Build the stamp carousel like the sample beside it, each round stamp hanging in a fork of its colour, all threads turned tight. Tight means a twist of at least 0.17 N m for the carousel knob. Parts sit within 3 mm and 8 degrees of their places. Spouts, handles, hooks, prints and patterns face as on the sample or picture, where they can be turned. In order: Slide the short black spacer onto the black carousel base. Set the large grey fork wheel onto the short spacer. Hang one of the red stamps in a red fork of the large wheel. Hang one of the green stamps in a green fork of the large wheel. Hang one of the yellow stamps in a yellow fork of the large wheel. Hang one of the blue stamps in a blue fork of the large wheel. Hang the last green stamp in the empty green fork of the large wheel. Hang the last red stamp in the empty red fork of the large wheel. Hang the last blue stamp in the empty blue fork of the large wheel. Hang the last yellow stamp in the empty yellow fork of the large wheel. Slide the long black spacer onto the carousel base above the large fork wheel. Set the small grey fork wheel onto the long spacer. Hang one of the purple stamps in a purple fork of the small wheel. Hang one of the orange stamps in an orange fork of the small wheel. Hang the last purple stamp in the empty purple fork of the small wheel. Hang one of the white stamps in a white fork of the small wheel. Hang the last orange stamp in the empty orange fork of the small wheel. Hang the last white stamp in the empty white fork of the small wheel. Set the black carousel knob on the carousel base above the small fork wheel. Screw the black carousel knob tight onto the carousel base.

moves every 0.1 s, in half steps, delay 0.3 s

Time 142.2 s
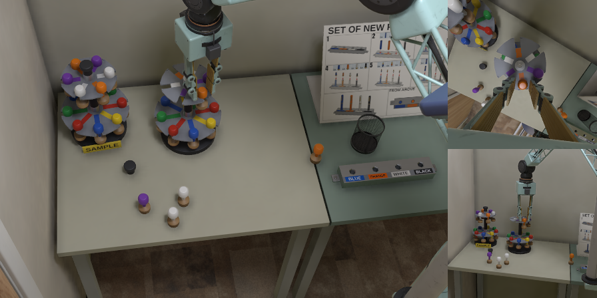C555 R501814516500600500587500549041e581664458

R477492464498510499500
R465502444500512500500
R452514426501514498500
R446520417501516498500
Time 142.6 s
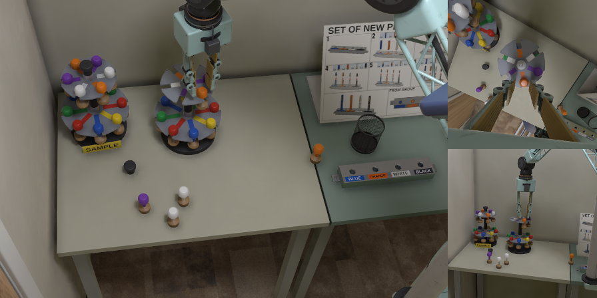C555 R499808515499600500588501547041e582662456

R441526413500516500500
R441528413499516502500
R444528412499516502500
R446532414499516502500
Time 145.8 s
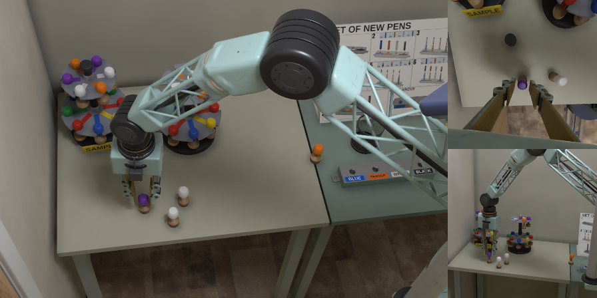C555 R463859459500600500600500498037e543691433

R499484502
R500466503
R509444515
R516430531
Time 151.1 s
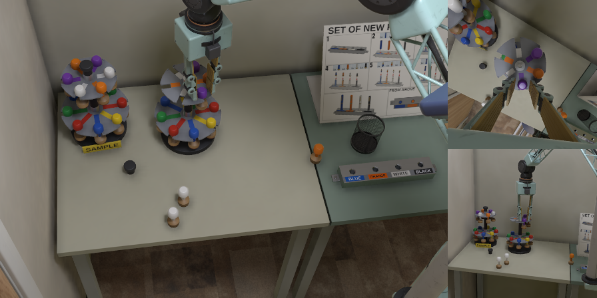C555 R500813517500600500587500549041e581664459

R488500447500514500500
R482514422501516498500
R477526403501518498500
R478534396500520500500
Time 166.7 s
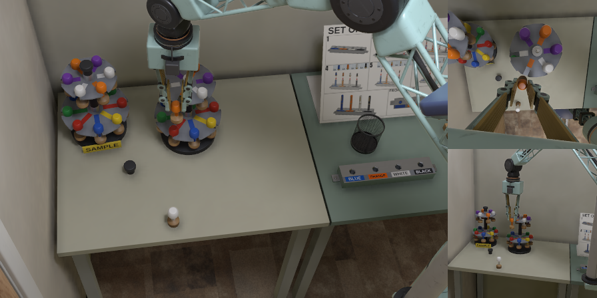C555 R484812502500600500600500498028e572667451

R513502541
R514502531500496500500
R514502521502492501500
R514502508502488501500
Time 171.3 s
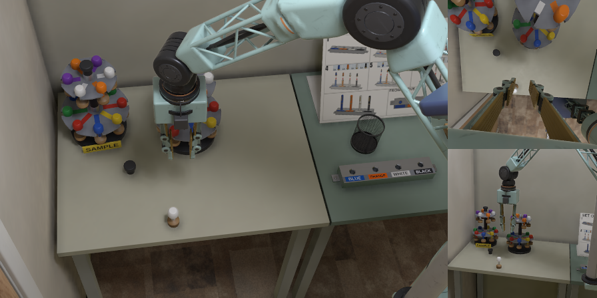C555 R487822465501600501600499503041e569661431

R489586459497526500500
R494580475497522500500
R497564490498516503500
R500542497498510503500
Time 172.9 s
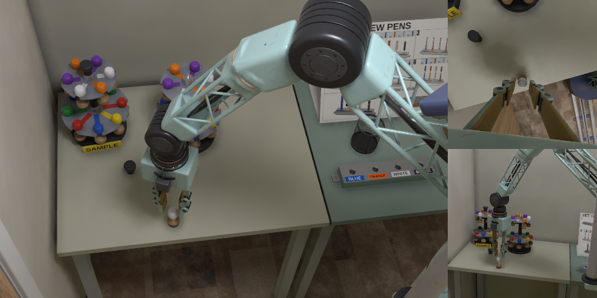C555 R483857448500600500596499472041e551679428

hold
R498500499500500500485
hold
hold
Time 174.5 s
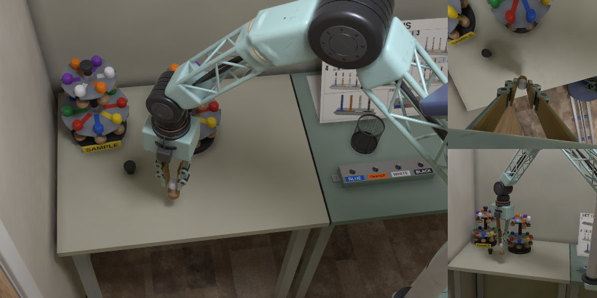C555 R483837465500600500596500472028e562669435

R500440594
R502440594
R502446588
R500452577
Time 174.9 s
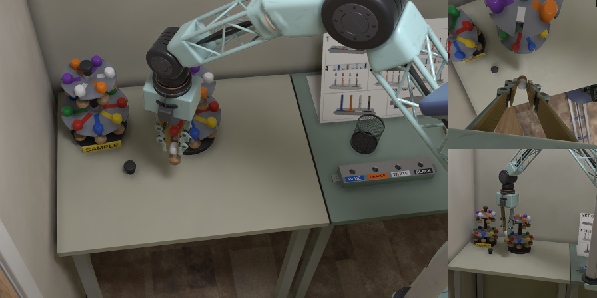C555 R484823484500600499596500472028e568667443

R500462558
R499476540
R499490520
R499498507
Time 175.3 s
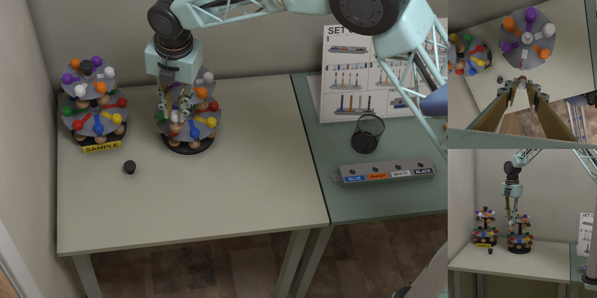C555 R484814499500600499596500472028e571667449

hold
hold
R503500512
R506500525
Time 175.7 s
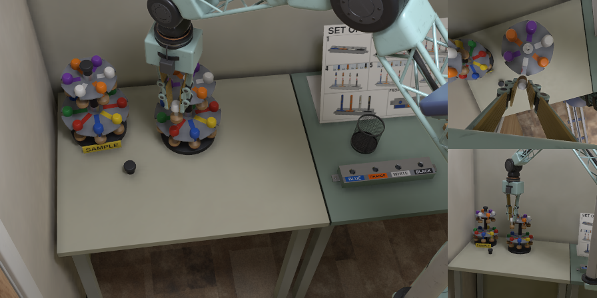C555 R484812503500600500596500472028e572667451

R510500533
R510502533
R510502533
R509504530
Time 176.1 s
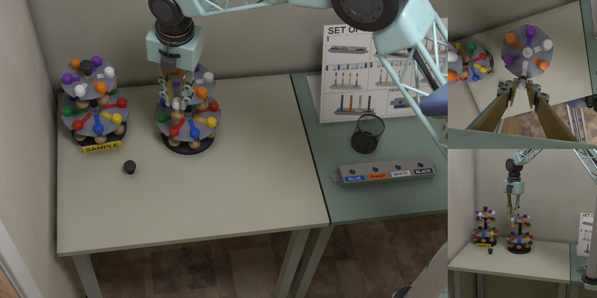C555 R485812507500600500596500472028e572668453

R507508521
R503512510500500500513
R500510503
hold
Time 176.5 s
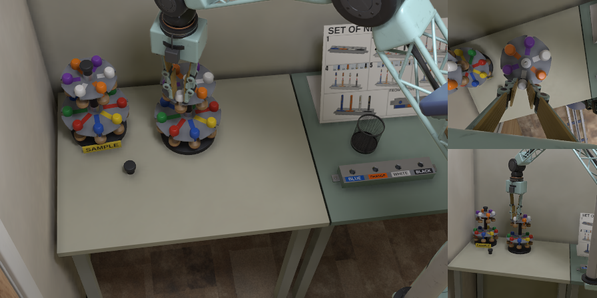C555 R487812512500600500596500472028e573669456

hold
hold
hold
R500484500
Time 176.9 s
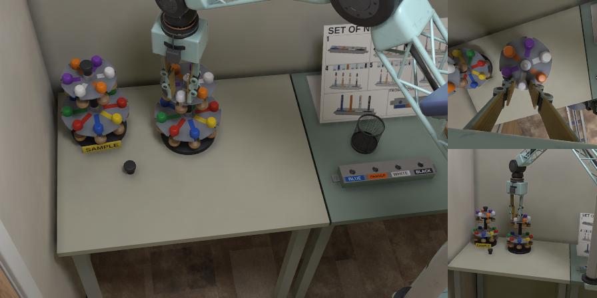C555 R487814513500600500596500472041e572670457

R498470499500500500505
R495466496500494500500
R491476493500486500500
R476490486500478500500
R461498475500472500500
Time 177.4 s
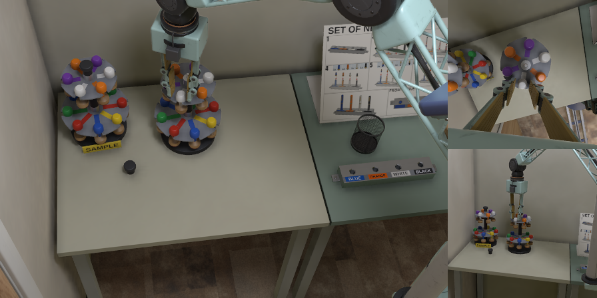C555 R487809513500600500596500473045e574668456

R448510466500466500500
R442516464500464500500
R436520462500462500500
R434524458500464500500
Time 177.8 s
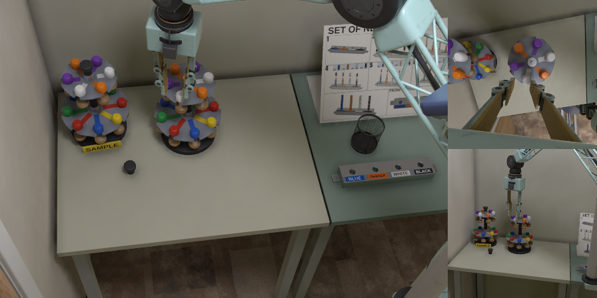C555 R482807510500600500599500487046e572669455

R435530459500464503500
R440532463500464503500
R446540468500462503500
R454546471500462503500
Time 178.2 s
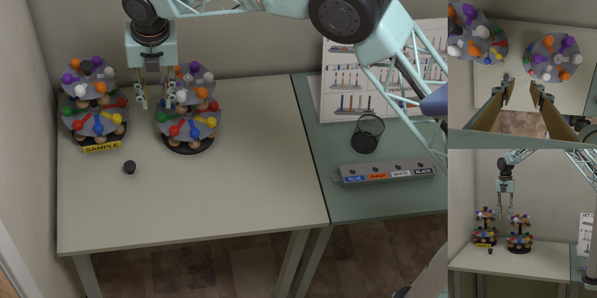C555 R467812501501600500599499516046e560678450

R463550476500464503500
R466556478500464503500
R471562482499464502500
R478564485499464502500
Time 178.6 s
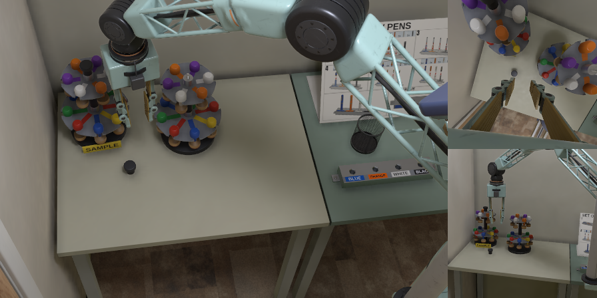C555 R458819495501600500592499539046e554685449

R483568489500464503500
R486572492500464503500
R491576495500462503500
R494578498500464503500
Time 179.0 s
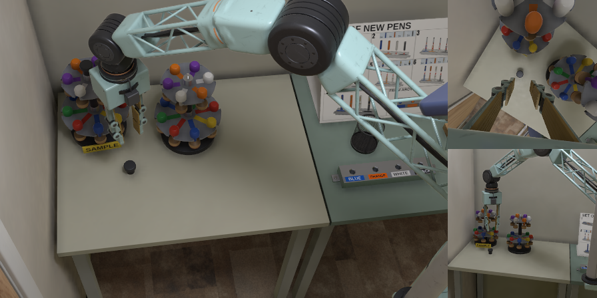C555 R451833491501600500576499565046e546695448

R498574499500466503500
R498566499500470503500
R500550500500478503500
R501534498500486500500
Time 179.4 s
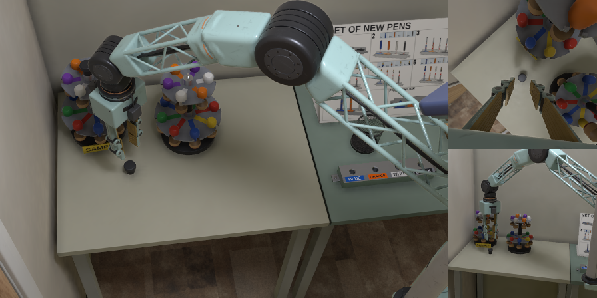C555 R450849490501600500557500582046e541704450

R500516500
R500506500
hold
hold
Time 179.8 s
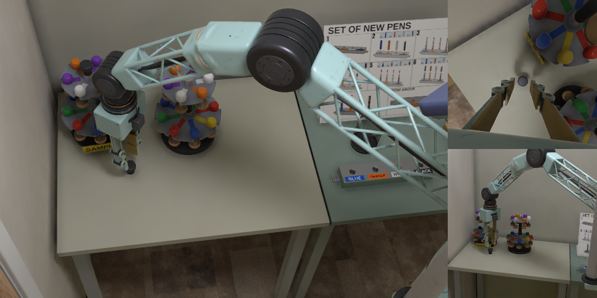C555 R450858490500600500544500590046e539708450

R500512500
R500522500
R500534500
R500538500
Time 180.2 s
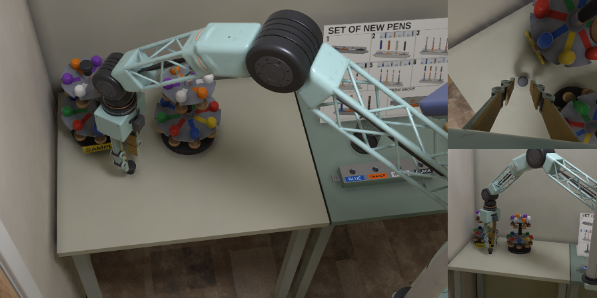C555 R450859490500600500544500590046e539708451

R500534500
R500526500
R500510500
R500504500
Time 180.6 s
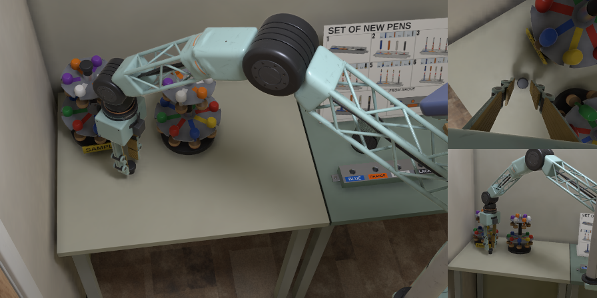C555 R450865490501600500544500590046e537712451

hold
R500500500500500500485
hold
hold
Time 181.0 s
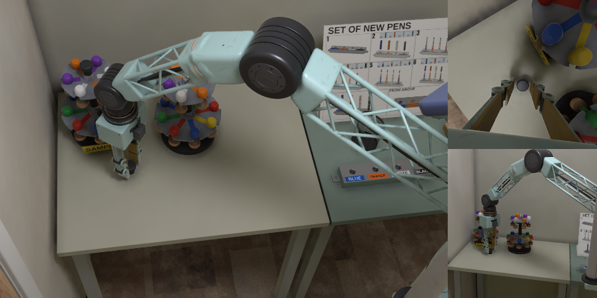C555 R450868490500600500544500590046e536714452

hold
hold
hold
R500498500500498500495
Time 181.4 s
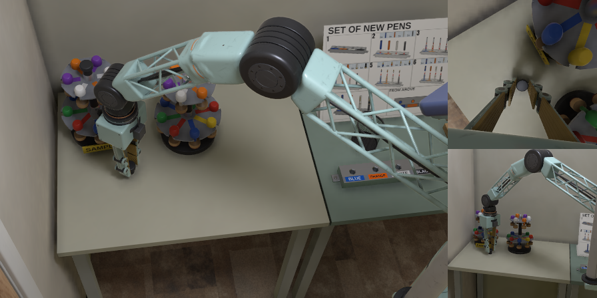C555 R450868490500600500544500590035e536714452

R500488500
R500476500500496500500
R500464500500490500500
R500456500500482500500
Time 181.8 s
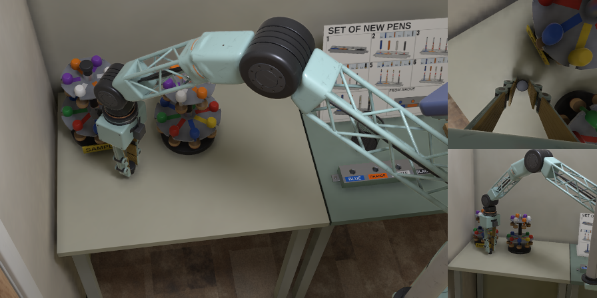C555 R450868490500600500543500590034e537713451

R500444500500474500500
R500432500500468500500
R500422500498464499500
R500422500498462499500
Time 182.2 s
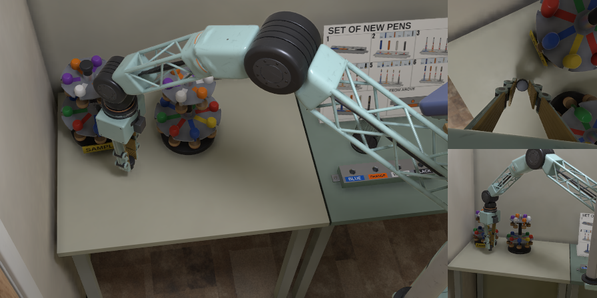C555 R450859490500600500532500595034e539707450

R500422500500462497500
R502424501501462498500
R502426501500462500500
R505428504498462499500
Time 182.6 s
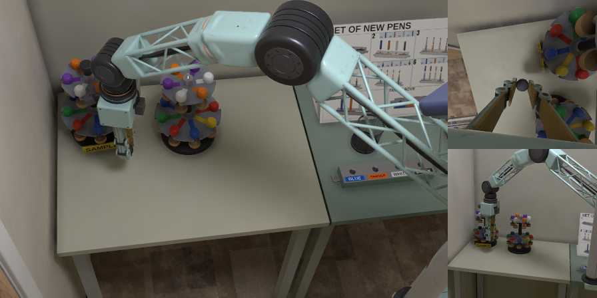C555 R450845490499600500509500600034e543701449

R508430509498462499500
R513434510498462499500
R517440514500462500500
R522442517501464498500
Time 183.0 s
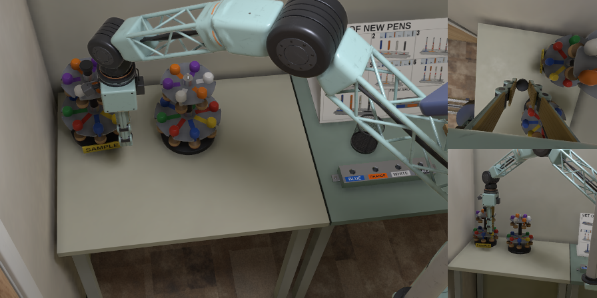C555 R451827491500600500478500597034e548691447

R525446523500464497500
R529450525500462497500
R535456530498462499500
R538458533500462500500
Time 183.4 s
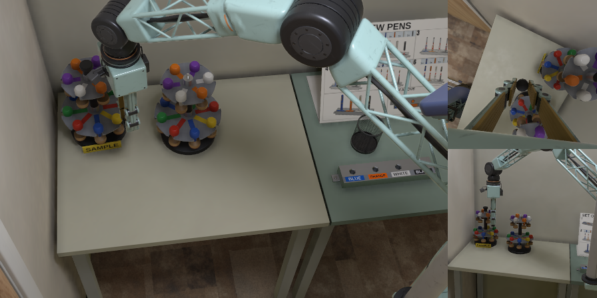C555 R455815494500600500452499588034e554684448

R543460536500462500500
R546466539501462498500
R551470543500462497500
R552472544500464497500
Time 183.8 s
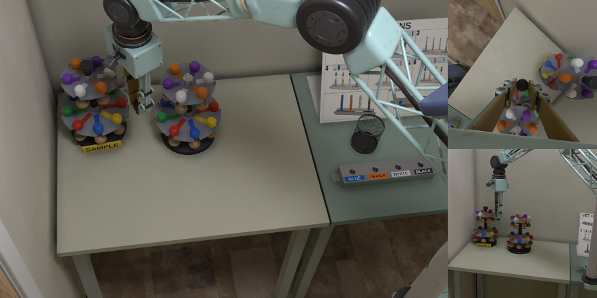C555 R463806501499600500430499571034e561678450

R555474546500464497500
R557474548501462498500
R557474548501462498500
R555476546501464498500
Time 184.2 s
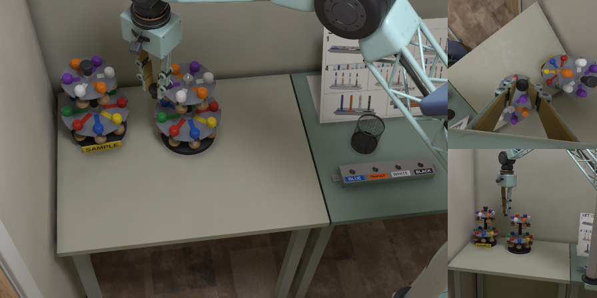C555 R472801508500600500415500552034e566674453

R552476544501466498500
R546480539501470498500
R533486529500478497500
R522490517500486497500
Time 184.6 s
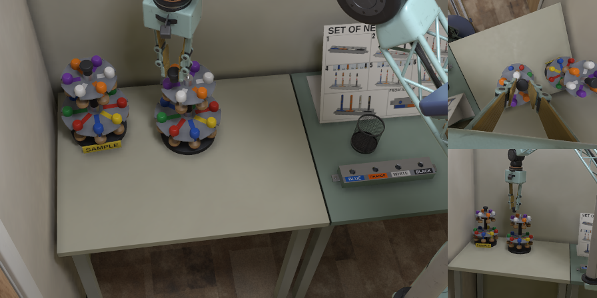C555 R484796518499600500404499528034e574668457

R511496509501492498500
R506498505501496498500
hold
hold
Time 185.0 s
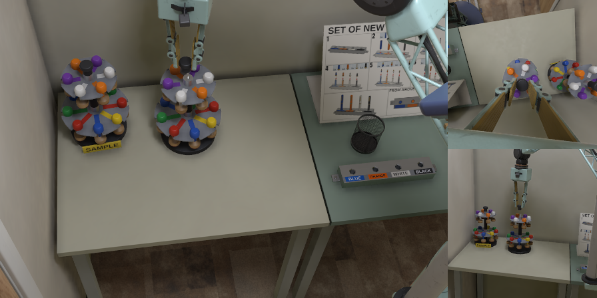C555 R490793523500600500401500513034e579666459

hold
hold
R501512506
R503524512
R502532514
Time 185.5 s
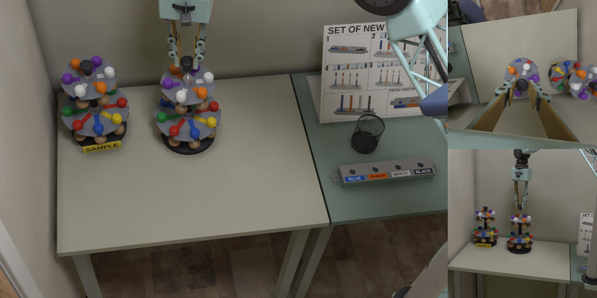C555 R490793524500600500401500512034e579666459

R501530508
R500524503
R502520501502500501500
R500516500
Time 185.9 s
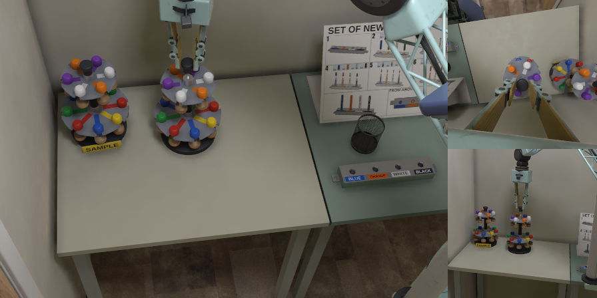C555 R491798526501600500401501512034e578668462

R500514500
R500516500
R500514500
R500510500
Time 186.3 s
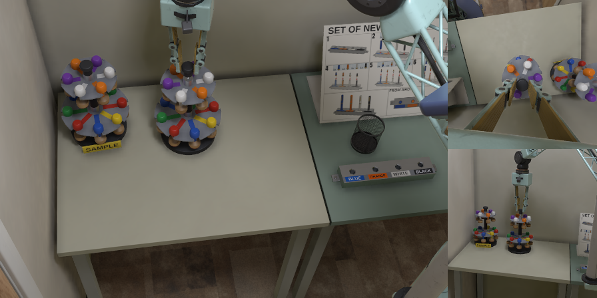C555 R491801526500600500401500512034e578669462

hold
hold
R501504498500516500508
R501504498500534500500
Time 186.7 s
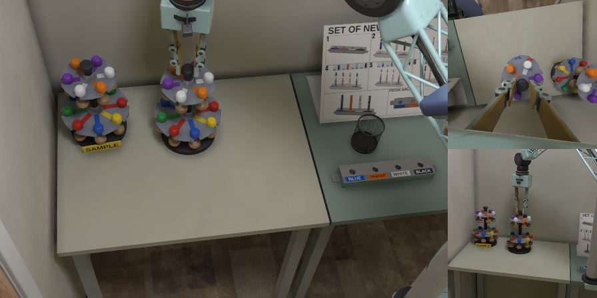C555 R491804526500600500401500512034e577669463

R501504498500556500500
R501504498500572500500
R501504498498582499500
R501504498497588500500
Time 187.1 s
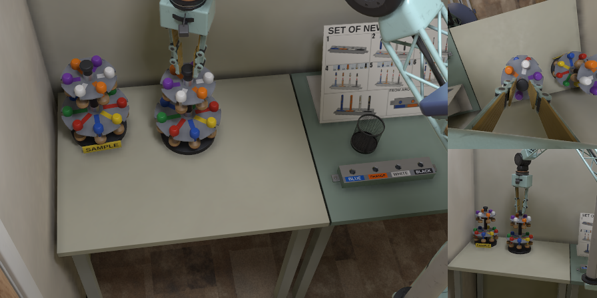C555 R491804526500600501406500534034e577669462

R501504498497588500500
R501504498500588500500
R501504498500588497500
R501504498498588499500
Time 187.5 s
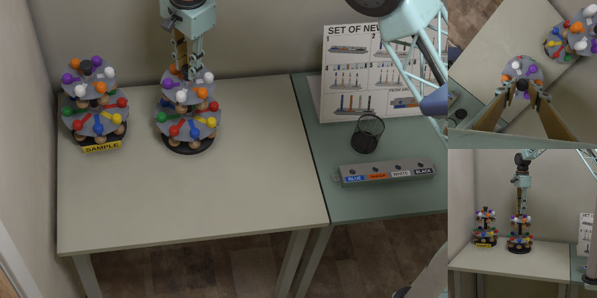C555 R491804526499600500442500581034e577669463

R501504498497588500500
R501504498499588502500
R501504498498590499500
R501504498498588499500
